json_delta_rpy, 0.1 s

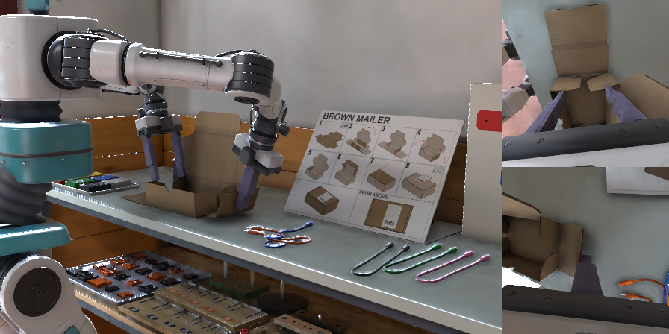R 480 -207 46, -1 38 -93, 1 -93 -38, 0. L 477 94 81, 1 -27 -96, 100 7 -1, 87. Base. Camera -578 -1350 393, 68 71 -16, 72 -69 0

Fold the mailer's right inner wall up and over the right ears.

{"right": {"position": {"x": 0.1, "y": 8.8, "z": 8.9}, "rotation": {"roll": -0.5, "pitch": -0.3, "yaw": 0.0}}, "left": {"grip": 0.69}}
